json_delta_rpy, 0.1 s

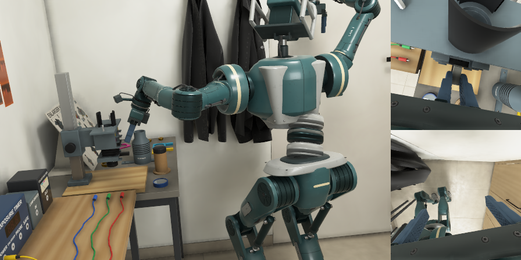R 334 -345 486, 0 0 -100, 0 -100 0, 110. L 146 585 172, 11 42 -90, 97 -26 0, 15. Base. Camera -1202 758 562, 92 -30 -27, -33 -94 -7

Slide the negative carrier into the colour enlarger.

{"left": {"position": {"x": 1.4, "y": 4.6, "z": -0.3}, "grip": 0.07}}
